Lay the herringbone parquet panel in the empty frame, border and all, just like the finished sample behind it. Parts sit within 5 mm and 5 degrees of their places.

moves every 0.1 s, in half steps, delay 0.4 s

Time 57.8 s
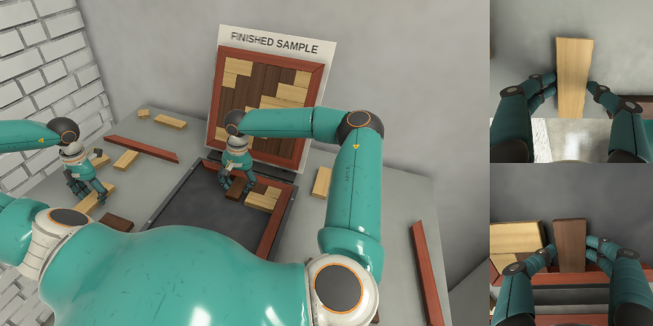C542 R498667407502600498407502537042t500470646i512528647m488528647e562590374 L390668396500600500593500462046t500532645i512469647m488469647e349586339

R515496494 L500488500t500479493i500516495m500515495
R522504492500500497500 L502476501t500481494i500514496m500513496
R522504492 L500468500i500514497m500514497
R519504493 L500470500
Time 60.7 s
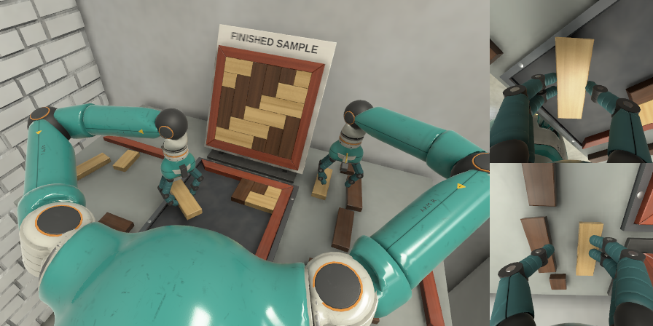C542 R580657407500600500404500528053t500465645i512535647m488535647e607589337 L467655388500600499576500565039t500529645i512473647m488473646e398606398

L584512489501464498500
L552516494501478498500
L527516496500488497500
L508510499
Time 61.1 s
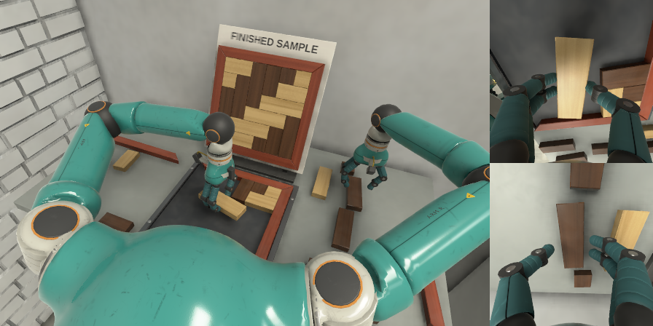C542 R592660407500600500404500526053t500465645i512535647m488535647e608591335 L491655385500600499552501586039t500529645i512473647m488473646e419606403

L502504501
hold
hold
hold
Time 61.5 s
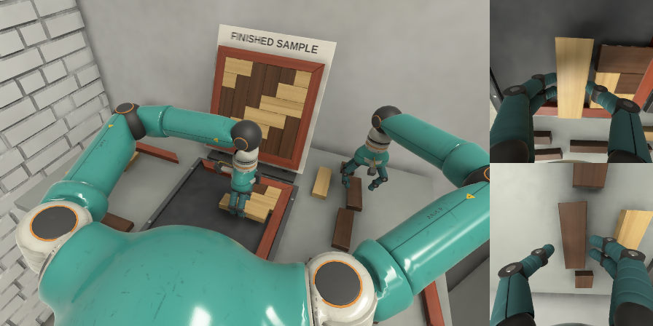C542 R592660407500600501404500526053t500465645i512535647m488535647e608591335 L503658384501600500535500594039t500529645i512473647m488473646e431607402

R497506503 L498504499
R495516503498500499500 L498510499502500501500
R495528503 L500518500
R496536502 L501524498
R500532500 L504528498
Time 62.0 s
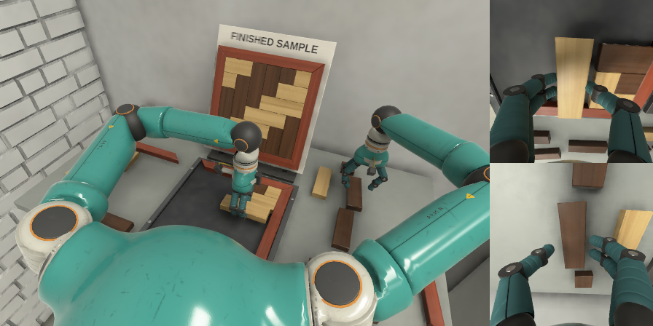C542 R592661407500600501404500526053t500465645i512535647m488535647e608591335 L504659384502600500534500594039t500529645i512473647m488473646e431608402

R500522500 L505524497
R500512500 L505518497
L504512498
L503506500
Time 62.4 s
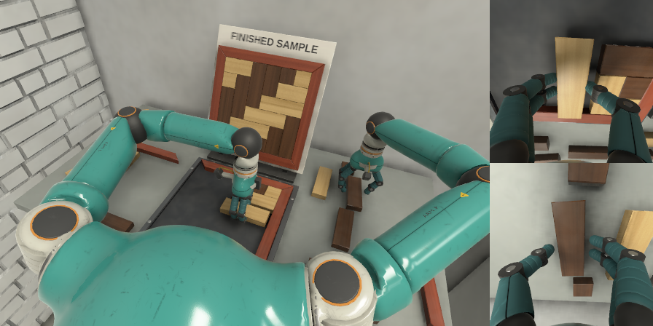C542 R591667408501600500404501526053t500465645i512535647m488535647e608594337 L504664384501600500534499594039t500529645i512473647m488473646e432610403

hold
hold
Rt500505501i500495500m500495500 L500498500501500498500t500493499i500506499m500505499
R500502500 L500496500504500498500t500499500i500501500m500501500
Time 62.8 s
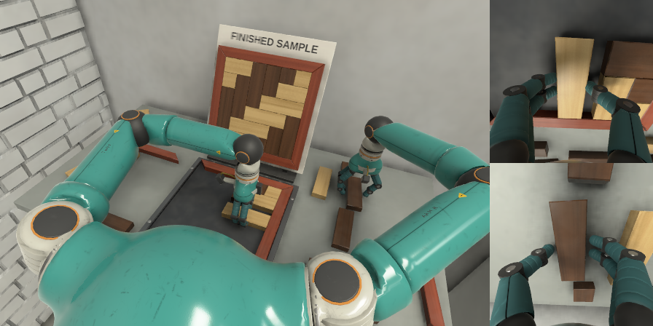C542 R591669408501600500404501526053t500465645i512535647m488535647e608594337 L505667383501600500534499594039t500529645i512473647m488473646e433612402

Rt500505500i500495500m500495500 L501492498512500495500t500501500i500498500m500498500
Rt500505500i500494500m500494500 L500488497522500492500t500502500i500497500m500497500
Rt500502499i500499499m500499499 L499488494528500492500t500503500i500497500m500497500
R500498500t500508498i500495499m500495499 L500490497528500492500i500497500
R500494500t500515495i500490497m500490497 L503494505518500494500m500498500e507480498
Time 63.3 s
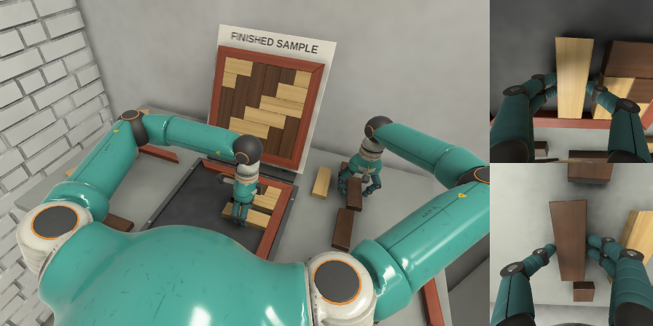C542 R591669408501600500404501526046t500469646i512531647m488532647e608594337 L505667383502600503534497594041t500530646i512472647m488472647e433611402

R500486500t500519494i500486496m500486496e497490500 L506498515507500498500
R500476500m500485496e497484497 L509500520
R500468500i500486497 L509502520
R500472500m500486497 L507504519500500500500
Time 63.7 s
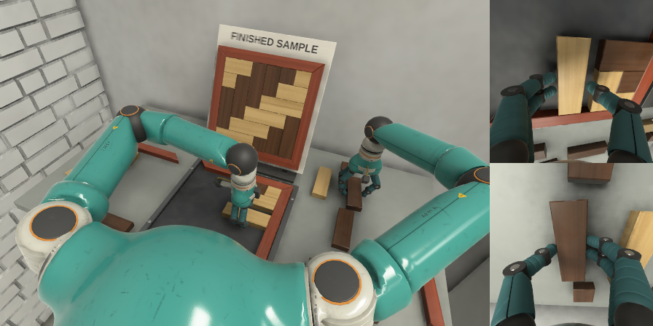C542 R591669408501600500404501526042t500470646i512530647m488530647e608594337 L505664383507598520534479592047t500533646i512469647m488469647e433608402

R500478500 L506504515
R500486500 L504502508
hold
Rt500516495i500487497m500487497
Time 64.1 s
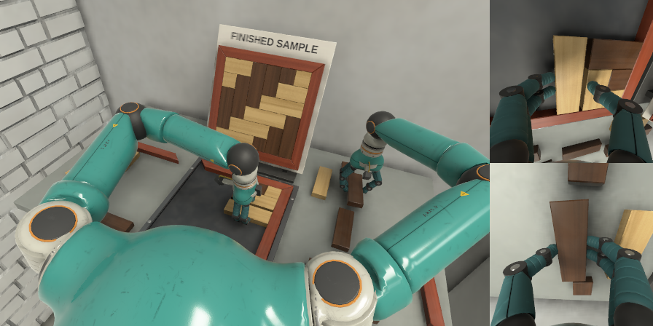C542 R591664408501600500403501526039t500472645i512529646m488529646e607592336 L507664387508597523533476591049t500533646i512468647m488468647e433607402

hold
R500500500 Lt500502500i500499500m500499500
R496492499t500515496 L500494497
R485484496 L494484495t500502500m500499500
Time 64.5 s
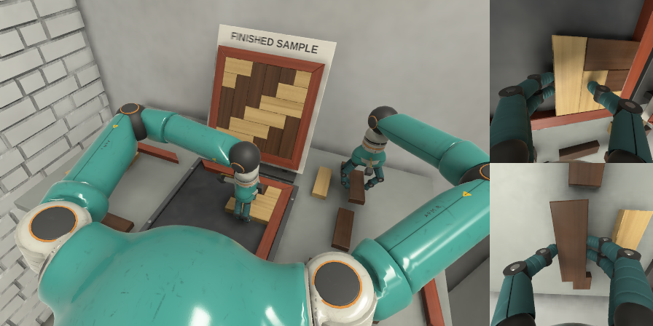C542 R591661408501600500404501526039t500472645i512529646m488529646e607591336 L507665389508597523533476591050t500533646i512467647m488467647e433607402

R460474485499502502500i500488497 L484470500499504502500
R432472475 L473462511496512502500
R401478470502502501500 L447468526492522504500
R382492467502504501500e486482514 L422484541488532505500
R369498470e476480529 L401494553485540509500
R365500474499504502500e466480544 L389498559485544511500
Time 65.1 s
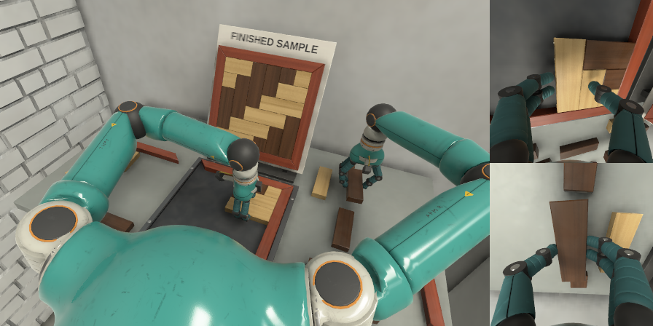C542 R587658406500600500404500527039t500472645i512528646m488528646e607590335 L506661388508597523534476591052t500535646i512466647m488466647e432605402

R366498480499504502500 L386500559485546511500
R367498486499504502500 L388500557487548513500
R363502493499504502500e432488573 L386502559490548512500
R364500501502504501500e419484573 L388500557494548508500
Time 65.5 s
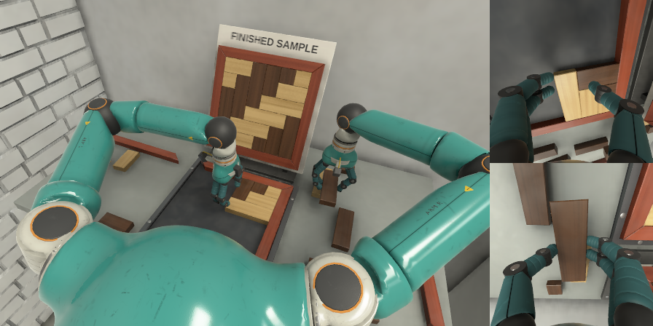C542 R563656399500600500404500529039t500472645i512528646m488528646e605586338 L490657396508599513554485582052t500535646i512466647m488466647e413604402

R363498509502504501500e409488573 L386500559496548505500
R364498514500504503500e399492569 L383500559500548503500
R367500522499504502500e391496563 L385502558502548501500
R373502528 L386502559500548500500
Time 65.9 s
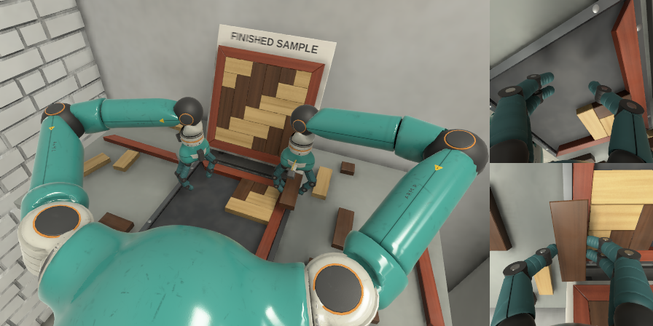C542 R534656396500600500405500532039t500472645i512528646m488528646e593583352 L466657408502600502580497560052t500535646i512466647m488466647e391605396

R389506528502502501500 L386500559500548500500
R413514524502502501500 L388498557500548500500
R446518515502502501500 L389500556502548501500
R472516508 L392502556503546500500
